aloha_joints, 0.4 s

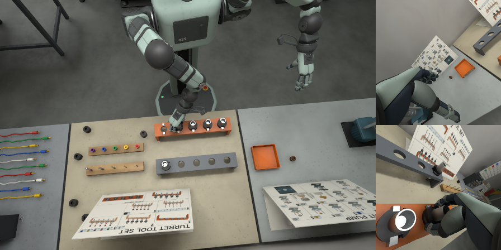R joints 118 -8 39 113 67 0 75, 438 -133 110, -1 0 -100, 56 -83 -1, 39, tips 13 14 104, 20 65 105, 5 65 105, -8 36 48. L joints 156 -14 -59 124 -56 -11 -15, 431 346 354, 0 0 -100, -100 0 0, 81, tips 13 10 103, 18 -89 104, 3 -89 105, -11 -90 102. Torso joints 760. Base. Camera 785 -162 1087, -33 7 -94, 23 97 0
[2.717, -0.251, -1.030, 2.162, -0.978, -0.191, -0.264, 1.00, 0.013, 0.010, 0.103, 0.018, -0.089, 0.104, 0.003, -0.089, 0.105, -0.011, -0.090, 0.102, 2.066, -0.145, 0.689, 1.964, 1.165, -0.007, 1.311, 0.48, 0.013, 0.014, 0.104, 0.020, 0.065, 0.105, 0.005, 0.065, 0.105, -0.008, 0.036, 0.048, 0.760, 0.000, 0.000, 0.000]

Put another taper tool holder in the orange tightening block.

[2.716, -0.251, -1.030, 2.161, -0.978, -0.191, -0.263, 1.00, 0.013, 0.010, 0.103, 0.018, -0.089, 0.104, 0.003, -0.089, 0.105, -0.011, -0.090, 0.102, 2.037, -0.155, 0.673, 1.945, 1.158, 0.011, 1.315, 0.30, 0.015, 0.039, 0.098, 0.019, 0.052, 0.103, 0.005, 0.052, 0.101, -0.008, 0.035, 0.048, 0.760, 0.000, 0.000, 0.000]
